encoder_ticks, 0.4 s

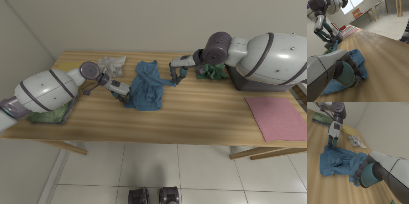R joints 99 63 -83 122 67 -51 18, 635 -164 921, 1 0 -100, 71 71 1, 0, tips 21 48 154, 31 63 155, 6 60 155. L joints 75 52 -65 106 100 -61 -58, 596 126 803, -2 -10 -100, 12 99 -10, 0, tips 22 -43 154, 30 -63 155, 5 -62 155. Torso joints 445. Base. Head -5 57. Camera 202 -5 1386, 54 -4 -84, -8 -100 0
3174,2764,1102,3437,2812,1472,2257,0,21,48,154,31,63,155,6,60,155,2906,2641,1305,3251,3183,1349,1385,0,22,-43,154,30,-63,155,5,-62,155,445,0,0,2048,1996,2700

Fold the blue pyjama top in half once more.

3174,2764,1102,3437,2813,1472,2256,0,25,80,141,28,42,146,7,52,150,2904,2638,1304,3250,3182,1351,1384,0,25,-77,141,28,-42,146,7,-51,150,444,0,0,2048,1998,2700
